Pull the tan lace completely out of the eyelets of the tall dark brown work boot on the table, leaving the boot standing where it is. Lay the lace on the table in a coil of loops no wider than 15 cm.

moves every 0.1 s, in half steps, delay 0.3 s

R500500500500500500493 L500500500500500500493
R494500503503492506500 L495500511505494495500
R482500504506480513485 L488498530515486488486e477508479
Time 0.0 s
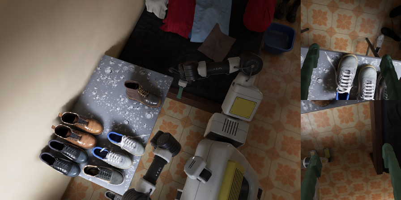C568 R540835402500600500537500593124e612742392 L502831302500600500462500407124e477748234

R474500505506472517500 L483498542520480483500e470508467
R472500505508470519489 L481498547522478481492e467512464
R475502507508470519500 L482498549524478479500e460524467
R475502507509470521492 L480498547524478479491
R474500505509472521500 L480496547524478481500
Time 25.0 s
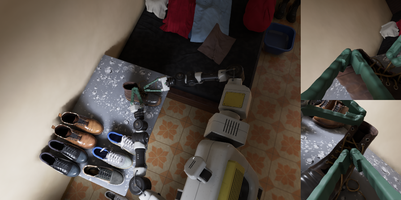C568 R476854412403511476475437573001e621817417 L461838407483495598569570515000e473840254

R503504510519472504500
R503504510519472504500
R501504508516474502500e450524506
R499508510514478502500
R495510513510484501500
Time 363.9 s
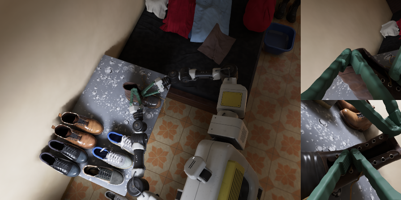C568 R472861403412523458461415535001e613817419 L460838405483496598569571515000e470839252

R506496499 L498522500
R508494501
R508492503
R511492505 L496522500
R513490506
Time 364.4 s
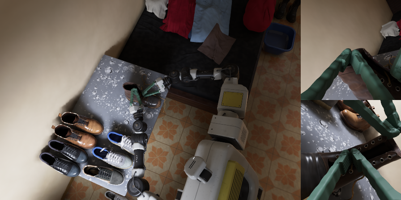C568 R473860403412523458461415535001e614816419 L460838405483495598569571515000e470839252

R515488506
R515488506
R515488506
R515488506
R515488506
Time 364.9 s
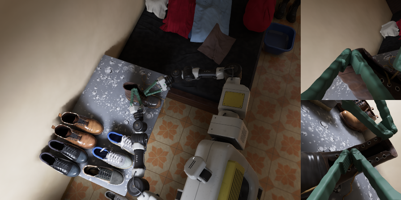C568 R477857404412523458461415535000e617814418 L461838406483495598569571515000e471839252

R513488508
R509492505
hold
R500502502
hold
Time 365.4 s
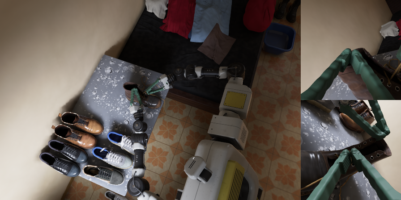C568 R481854405412523458461415535000e621812417 L461838406483495598569571515000e471839252

hold
hold
hold
hold
hold
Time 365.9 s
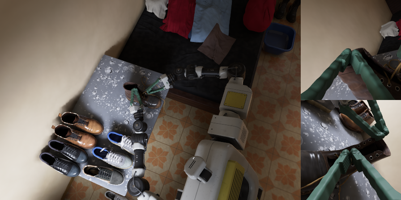C568 R481854405412523458461415535000e622811417 L461838406483495598569571515000e471839252

hold
hold
hold
hold
hold
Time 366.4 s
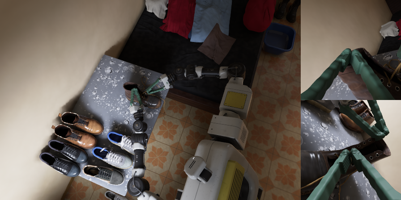C568 R481854405412523458461415535000e622811417 L461838406483495599569571515000e471839252

hold
hold
hold
hold
hold
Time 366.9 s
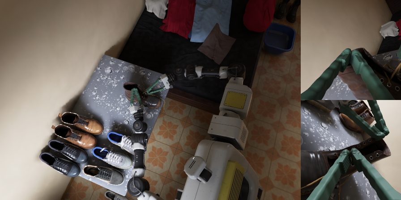C568 R481854405412523458461415535000e622811417 L461838406483495599569571515000e471839252

hold
hold
hold
hold
hold
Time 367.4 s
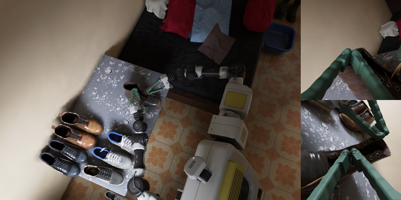C568 R481854405412523458461415535000e622811417 L461838406483495599569571515000e471839252

hold
hold
hold
R513488508496502500500
R528476517492504501500
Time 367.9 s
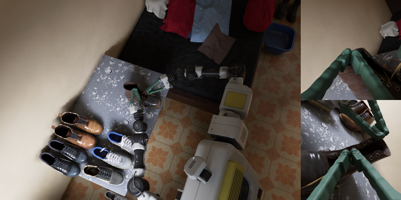C568 R481854405412523458461415535000e622811417 L461838406483495599569571515000e471839252

R539466519490504499500
R543462521488504499500e540482485
R543462523488504499500e544482483
R541464523488504499500e538486483
R541462523488504501500e538480481
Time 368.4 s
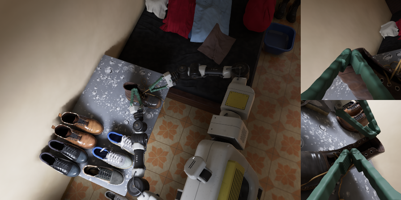C568 R487848408411521459461418541000e626808415 L461838405483496599569571515000e471839252

R543466523488504499500e536484482
R541466523488504499500e538484479
R541464523488506499500
R541466523488506499500
R541464523488504499500
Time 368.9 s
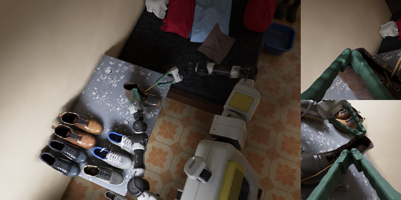C568 R498839414410517461463423552000e637804411 L461838406484496599569571515000e471839252

R541464523488504499500
R541464523488504499500
R539468521488504499500
R534472518490504501500
R522482513494504501500
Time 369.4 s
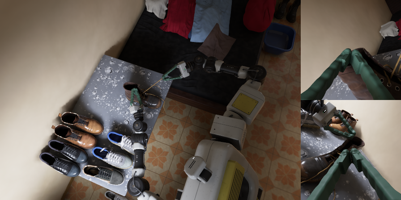C568 R509829420408514463465430562000e646800405 L461838406484495599569571515000e471839252

hold
hold
hold
hold
hold
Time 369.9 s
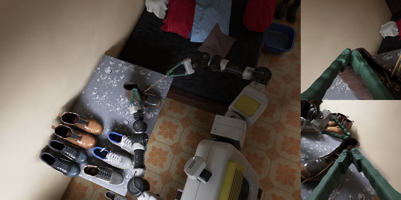C568 R515824423407511465467434567000e651798401 L461838406483496599569571515000e471839252

R496502500
hold
hold
hold
hold
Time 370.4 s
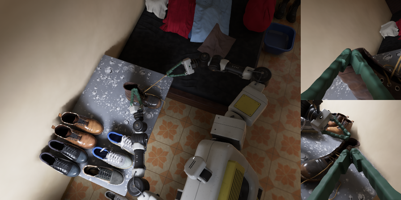C568 R515824423407511465467434567000e651799401 L461838406483496599569571515000e471839252

hold
hold
hold
hold
hold
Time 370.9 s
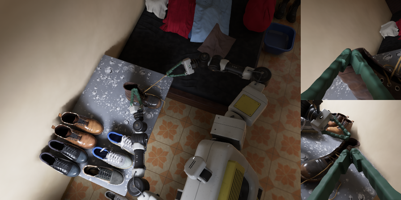C568 R515824422407511465467434567000e651799401 L461838406483496599569571515000e471839252

hold
hold
hold
hold
hold
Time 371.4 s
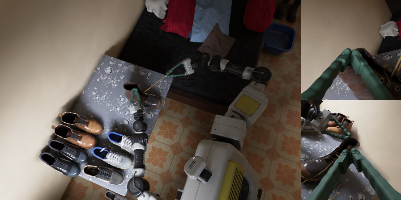C568 R515824422407511465467434567000e651799401 L461838406483496599569571515000e471839252

hold
hold
hold
hold
hold
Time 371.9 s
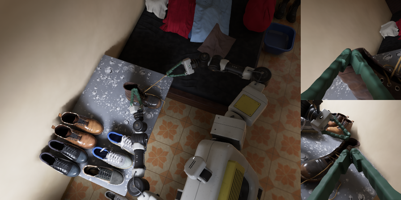C568 R515824422407511465467434567000e651799401 L461838406483496599569571515000e471839252

hold
hold
hold
hold
hold
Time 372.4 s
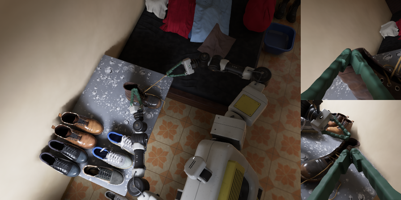C568 R515824422407511465467434567000e651799401 L461838406483496599569571515000e471839252

hold
hold
hold
hold
R511484507494502499500
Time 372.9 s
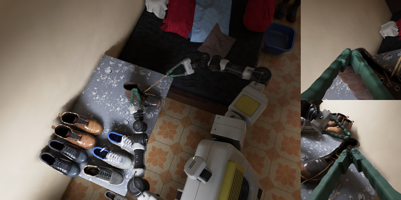C568 R515824422407511465467434567000e651799401 L461838406483496599569571515000e471839252

R526464513490504499500
R534452516488504499500
R538446517486506500500
R538446517484506500500
R540446517486506500500
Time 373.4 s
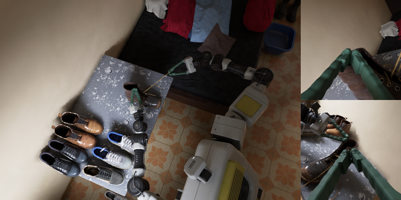C568 R519819424406510466468437571000e653798399 L461838406483496599569571515000e471839252

R538446517486506500500
R538446517484506500500
R538446517484506500500
R538448517486506500500e520508479
R538448517486506500500e518510482
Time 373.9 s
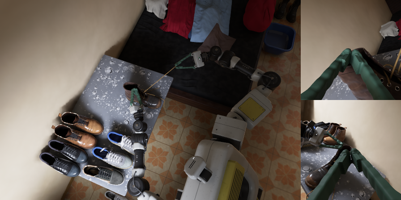C568 R529805428405506471472448581000e660797393 L461838406483496599569571515000e471839252

R536448518486506500500
R536446518486506500500
R538446515484506500500
R538448515484506498500
R536448518486506498500
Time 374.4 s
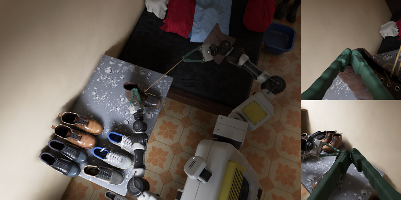C568 R539790432403503475476460588000e665798387 L461838406483496599569571515000e471839252

R536448518486506500500
R538448517484506500500
R536448516484506500500
R536448516486506500500
R536446518488504499500
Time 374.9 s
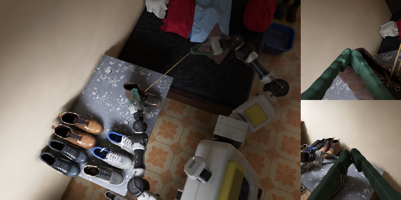C568 R550776436402501481481473595000e669798383 L461838406483496599569571515000e471839252

R538444517488504499500
R536442518488506499500
R538442517488506499500
R538442517488504499500
R536444518488504499500
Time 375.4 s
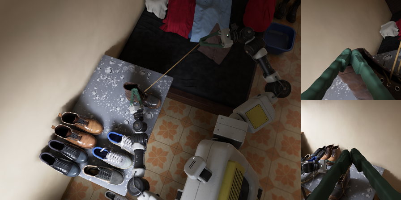C568 R560761440401500485485486598000e669795381 L461838406483496599569571515000e471839252

R536444518488506499500
R536442516488506501500
R536442516488506501500
R536444518488504499500
R536444518488504499500
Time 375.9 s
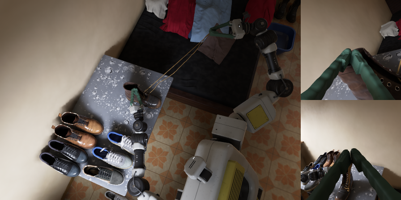C568 R571745445400499490490497599000e668789381 L461838406483496599569571515000e471839252

R534442516488506499500
R534442516488506499500
R536444516488506499500
R534444518488504499500
R534444518488504501500
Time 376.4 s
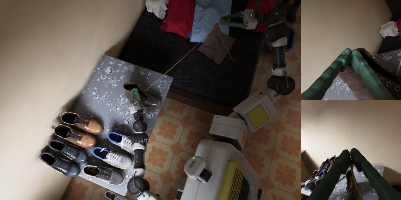C568 R582729449400499495495509599000e665779381 L461838406483496599569571515000e471839252

R534444518488506501500
R536442518488506499500
R536442518488506499500
R532444518488504501500
R526456515490504501500
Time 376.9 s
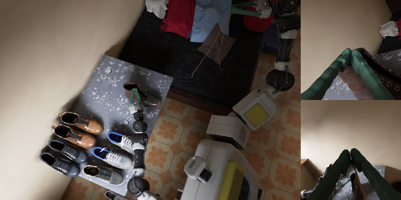C568 R592713453400500499499520598000e658766381 L461838406483496599569571515000e471839252

R520466514492504501500
R517470510494502501500
R507484507
R499498506498500500500e489502509
Re508508501
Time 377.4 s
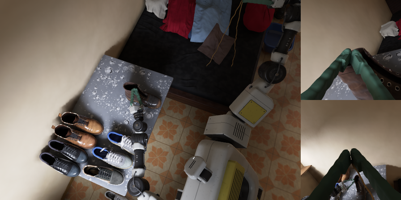C568 R601700456400500503503529596000e643753386 L461838405483496599569571515000e471839252

Re504504500 L494516499
hold
L494516499
hold
hold
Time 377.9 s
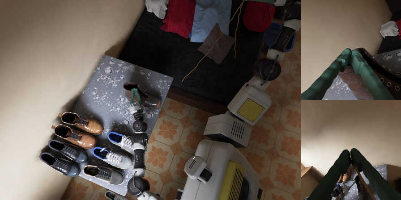C568 R601699457400500503503530595000e636752389 L461838406483496599569571515000e471839252

hold
hold
hold
hold
hold
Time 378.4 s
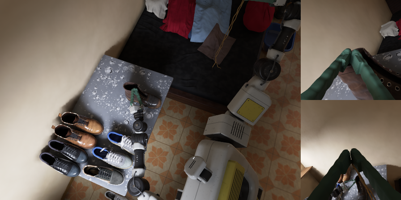C568 R601699457400500503503530595000e636752389 L461838406483496599569571515000e471839252

hold
hold
hold
hold
hold
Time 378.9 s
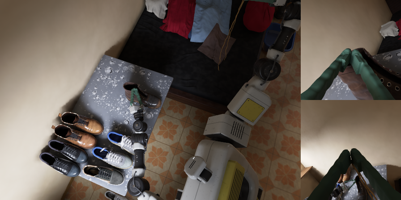C568 R602699457400500503503530595000e636752389 L461838406483496599569571515000e471839252

hold
hold
hold
hold
hold
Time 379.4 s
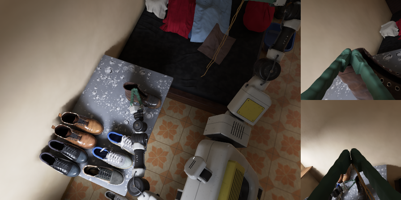C568 R602699457400500503503530595000e636752389 L461838406483496599569571515000e471839252

hold
hold
hold
hold
hold
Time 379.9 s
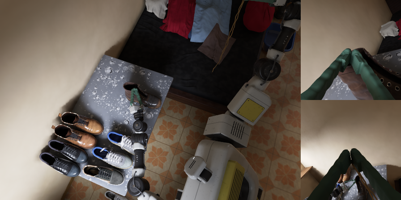C568 R602699457400500503503530595000e636752389 L461838406483496599569571515000e471839252

hold
hold
hold
hold
hold
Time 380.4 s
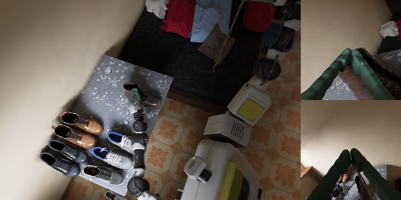C568 R602699457400500503503530595000e636752389 L461838406483496599569571515000e471839252

hold
hold
hold
hold
hold
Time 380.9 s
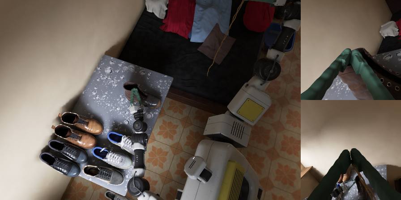C568 R602699457400500503503530595000e636752389 L461838406483496599569571515000e471839252

hold
hold
hold
hold
hold
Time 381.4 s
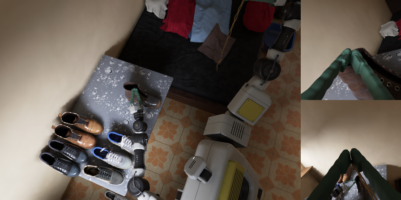C568 R602699457400500503503530595000e636752389 L461838406483496599569571515000e471839252

hold
hold
hold
hold
hold
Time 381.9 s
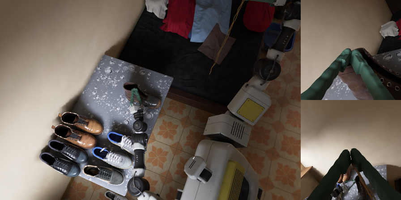C568 R602699457400500503503530595000e636752389 L461838406483496599569571515000e471839252

hold
hold
hold
hold
hold
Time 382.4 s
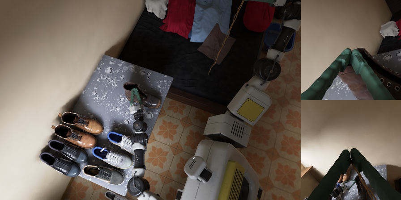C568 R602699457400500503503530595000e636752389 L461838406483496599569571515000e471839252

hold
hold
hold
hold
hold
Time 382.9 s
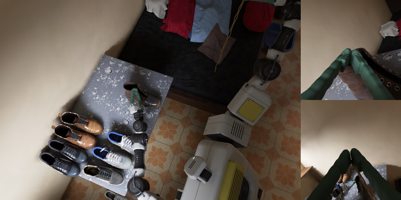C568 R602699457400500503503530595000e636752389 L461838406483496599569571515000e471839252

hold
hold
hold
hold
hold
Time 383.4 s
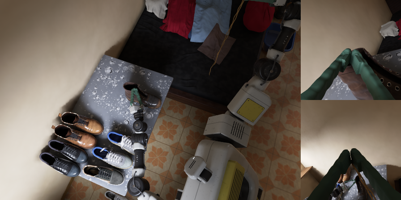C568 R602699457400500503503530595000e636752389 L461838406483496599569571515000e471839252

hold
hold
hold
hold
hold
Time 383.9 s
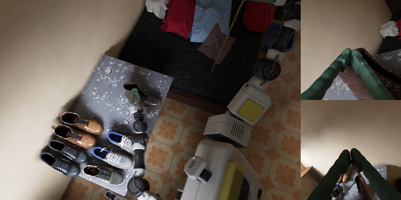C568 R602699457400500503503530595000e636752389 L461838406483496599569571515000e471839252

hold
hold
hold
hold
hold
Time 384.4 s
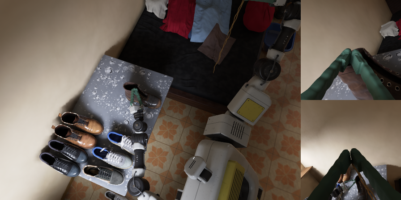C568 R602699457400500503503530595000e636752389 L461838406483496599569571515000e471839253

hold
hold
hold
hold
hold
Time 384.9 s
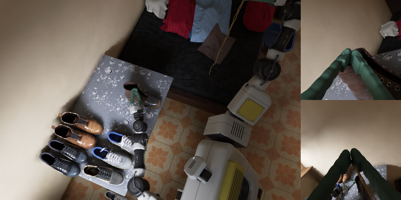C568 R602699457400500503503530595000e636752389 L461838406483496599569571515000e471839252

hold
hold
hold
hold
hold
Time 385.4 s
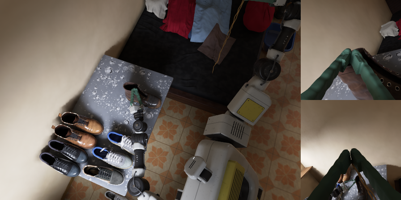C568 R602699457400500503503530595000e636752389 L461838406483496599569571515000e471839252

hold
hold
hold
hold
hold
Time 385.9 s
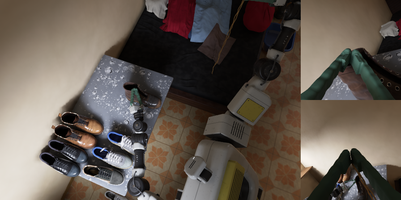C568 R602699457400500503503530595000e636752389 L461838406483496599569571515000e471839252

hold
hold
L494508499
R494500501 L494500499
R490498497 L494490499
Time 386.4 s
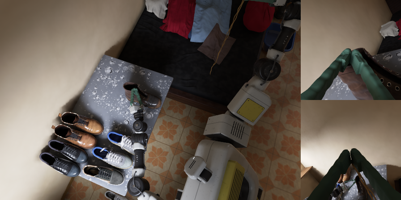C568 R602699457400500503503530595000e636752389 L461838406483496599569571515000e471839252

R487494492500500502500 L492484497
R480490484502500502500 L496482498
R473488479502500502500 L498478498e492482499
R462484470502500502500 L502474498e488478497
R453480463504498503500 L501470494e485474494
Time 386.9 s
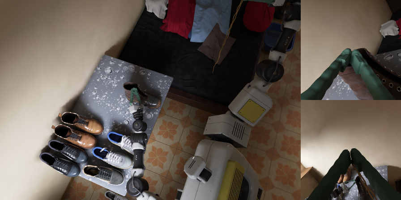C568 R599698455400499503503530595000e640753387 L460836405483497598569571514000e470837252

R442476455504498503500 L503466488e481472490
R435472449504498503500 L504464479500500500510e477480481
R429468444505498505500 L511476460500500500508e469496463
R422466441505498505500 L519488441500500500513
R420466439505498505500 L520498429
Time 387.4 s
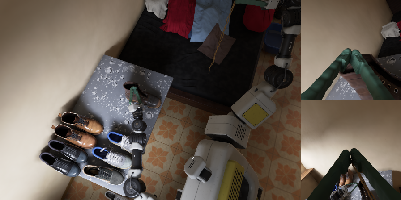C568 R587693446400497502501527596000e650755380 L460828403483497598569571514000e466831251

R422464439507498505500 L521502425500500500513
R422464441507496505500 L523506425
R420466441505496505500 L525506426502502498507
R420466439505498505500 L524508431504500485500
R420466439505498507500 L522508435505500471505
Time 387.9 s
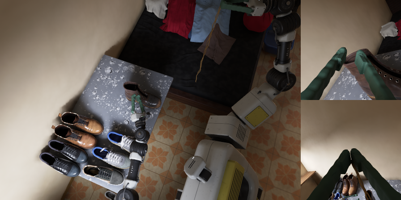C568 R566684430400492500498522598000e654756378 L465826386482497598569571515020e457832237

R422464439505496507500 L525508437506500465500
R422466441505496507500 L523508439506498465505
R422466441507498505500 L523510439506498463500
R420466439507498505500e473470495 L523508439506498463505
R420464437505496507500e469468494 L523508437506498465500
